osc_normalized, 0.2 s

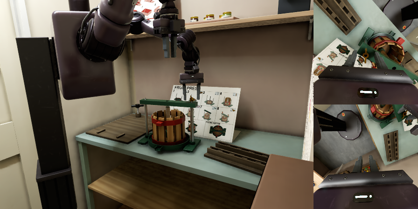R 334 -143 481, 0 0 -100, 99 12 0, 20. L 539 21 265, 0 0 -100, -90 44 0, 54. Base. Camera -75 -865 495, 42 88 -23, 90 -44 -5

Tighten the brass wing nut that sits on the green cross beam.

[0.000, 0.000, 0.000, 0.000, 0.000, 0.000, 0.64, 0.000, 0.000, 0.000, 0.000, 0.000, 0.000, 0.02, 0.000, 0.000, 0.000]
